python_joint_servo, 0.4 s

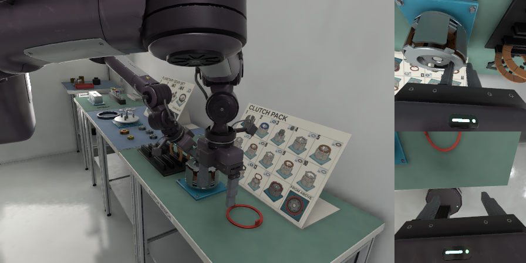R joints 104 50 -116 103 -74 5 -41, 476 -253 162, 0 0 -100, 4 -100 0, 88. L joints 88 17 -117 87 -47 -38 -25, 611 46 100, 65 1 -76, 0 100 1, 25. Torso joints 862. Base. Camera 141 -664 495, 52 78 -33, 84 -54 3
right.servo_j([1.822, 0.877, -2.022, 1.797, -1.284, 0.094, -0.713])
right.gripper.move(0.088)
left.servo_j([1.542, 0.297, -2.041, 1.521, -0.820, -0.671, -0.442])
left.gripper.move(0.025)
torso.move(0.862)
base.move(0.000, 0.000, 0.000)

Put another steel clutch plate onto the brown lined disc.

left.servo_j([1.541, 0.297, -2.041, 1.519, -0.817, -0.670, -0.444])
left.gripper.move(0.037)
